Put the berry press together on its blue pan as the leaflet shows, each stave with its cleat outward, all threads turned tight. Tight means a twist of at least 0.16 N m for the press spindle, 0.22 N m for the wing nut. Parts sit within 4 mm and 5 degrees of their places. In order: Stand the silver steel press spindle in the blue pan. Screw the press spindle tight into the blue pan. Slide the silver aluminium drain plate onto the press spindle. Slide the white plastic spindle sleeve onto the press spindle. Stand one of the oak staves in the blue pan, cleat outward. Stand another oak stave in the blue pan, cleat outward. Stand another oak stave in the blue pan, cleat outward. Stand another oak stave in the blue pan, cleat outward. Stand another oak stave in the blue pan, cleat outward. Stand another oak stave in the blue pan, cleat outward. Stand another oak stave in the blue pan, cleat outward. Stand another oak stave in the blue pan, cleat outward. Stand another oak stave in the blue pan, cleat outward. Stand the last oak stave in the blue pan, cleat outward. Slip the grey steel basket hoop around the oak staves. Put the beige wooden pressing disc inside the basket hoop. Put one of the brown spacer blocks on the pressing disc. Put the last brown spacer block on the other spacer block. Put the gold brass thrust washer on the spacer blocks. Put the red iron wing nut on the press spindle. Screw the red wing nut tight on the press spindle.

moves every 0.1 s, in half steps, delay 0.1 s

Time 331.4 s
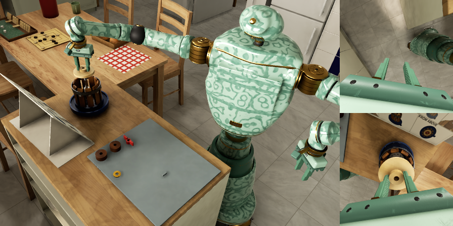C542 R404703553499600500401499512037e468668582 L630724423499600500481500598039e700674441

R500506500
hold
R502500499
hold
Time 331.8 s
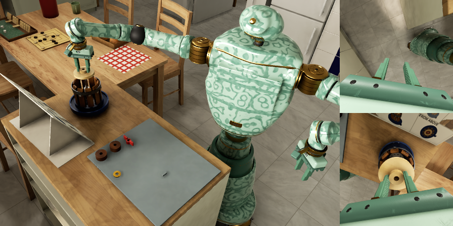C542 R403705553499600500401499512037e468669582 L630724423499600500481500598039e700674441

hold
R501520502
R499542503501500502500
R499560503
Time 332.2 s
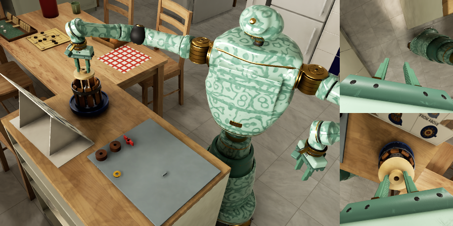C542 R404706553499600500401499512037e468669582 L630724423499600500481500598039e700674441

R499566503
R501564502500500500500
R501554502
R501538502
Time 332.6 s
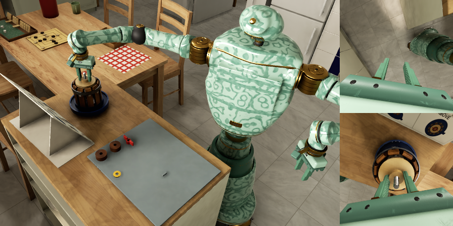C542 R403720553499600501401498512037e469670585 L630724423499600500481500598039e700674441

R499524503
R501510502
R501502502
hold
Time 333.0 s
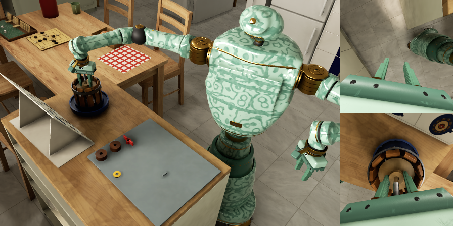C542 R403726553499600500401499512037e469670585 L630724423499600500481500598039e700674441

hold
R501500502502500499513
hold
hold
R500498500
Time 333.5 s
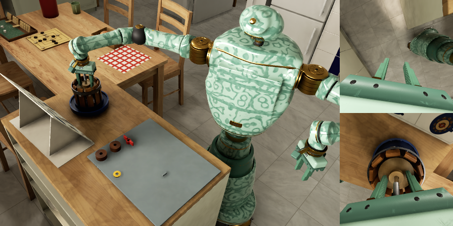C542 R404726553499600501401499512050e469670585 L630724423499600500481500598039e700674441

R500486500
R500468500
R504450489
R510438469
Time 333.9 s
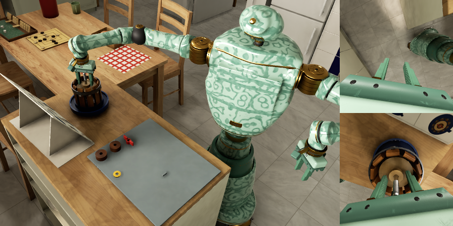C542 R403723553499600501401499512050e469670585 L629724423499600500481500598039e700674441

R515452441500500500504
R521488414
R522516398500500500503
R525528395
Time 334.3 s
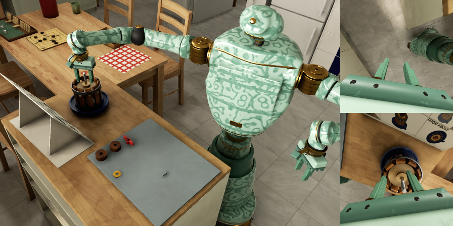C542 R406715542498600501401498512054e468670581 L630724423499600500481500598039e700674441

R526528396
R529528397
R534530399499500498504
R543530404
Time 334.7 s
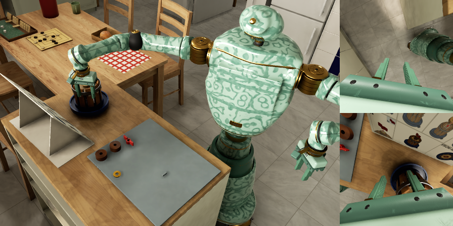C542 R412721521499600501401498512056e465671571 L630724423499600500481500598039e700674441

R554530410
R563530415
R572530420500500500504e497504469
R573530424
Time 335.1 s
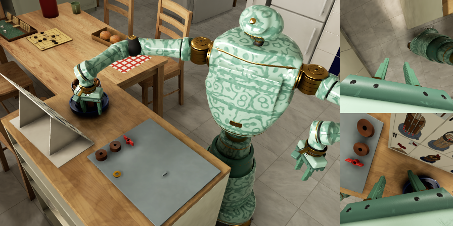C542 R423727501499600501401499512060e463674562 L630724423499600500481500598039e700674441

R574528425
R575532427
R567542433497500499504
R558558444
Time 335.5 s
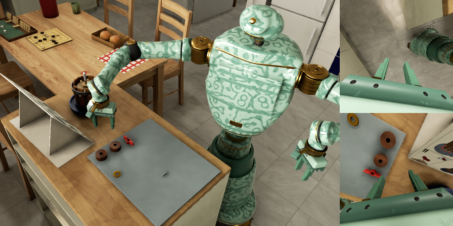C542 R438734486499600501401499513064e463675554 L630724423499600500481500598039e700673441

R540564462
R519556483
R504538498
R499518503
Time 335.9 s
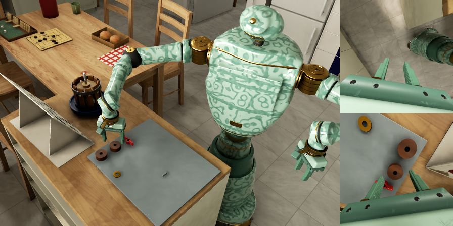C542 R447746477500600501401500512068e463680547 L630724423499600500481500598039e700673441

hold
hold
hold
R504512500
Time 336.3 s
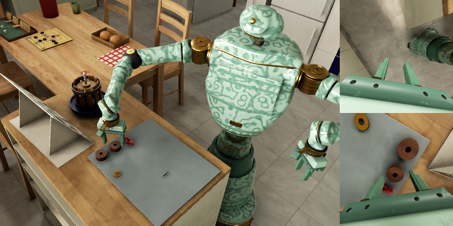C542 R447749477500600500401500512068e463681547 L630724423499600500481500598039e700673441

R506526499
R506532499500498500500
R503528501
R501518502
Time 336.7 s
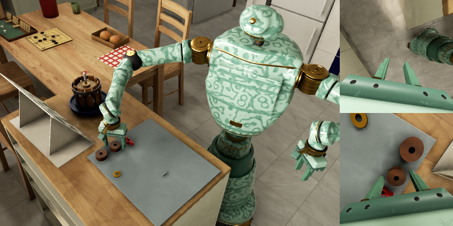C542 R448753477500600500401500512068e464683546 L630724423499600500481500598039e700673441

hold
hold
R501498502500500500460
R501498502500500500460
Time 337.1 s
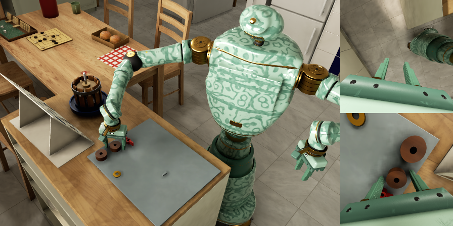C542 R448755477500600500401500512068e464684546 L630724423499600500481500598039e700673441

R500498500500500500460
R500498500500500500490
R500496500500500500490
R499480503500500500490
R495462509
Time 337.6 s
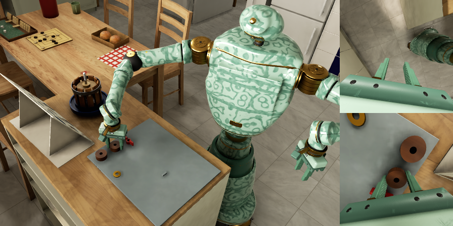C542 R448755477500600500401500512048e464684546 L630724423499600500481500598039e700673441

R483450531
R469448558
R458446573
R456446579
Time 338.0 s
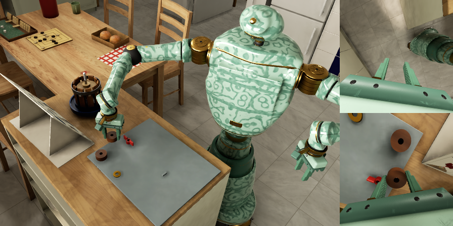C542 R445746483500600500401500512048e463680553 L630724422499600500481500598039e700673441

R454444579
R456444579
R455444581
R455446581
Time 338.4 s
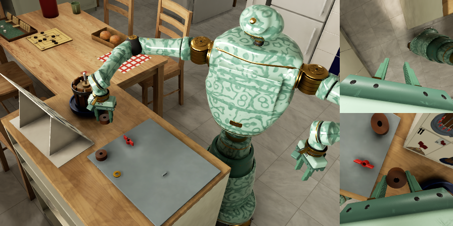C542 R434733501500600500401500511048e464675566 L630724423499600500481500598039e700673441

R454446579
R454446579
R454444579
R454446579
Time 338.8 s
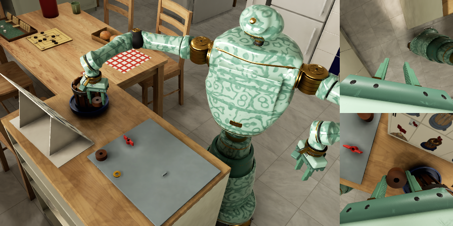C542 R424722518500600500401500512048e466671576 L630724423499600500481500598039e700673441

R454446579
R454446579
R456448579
R460450573
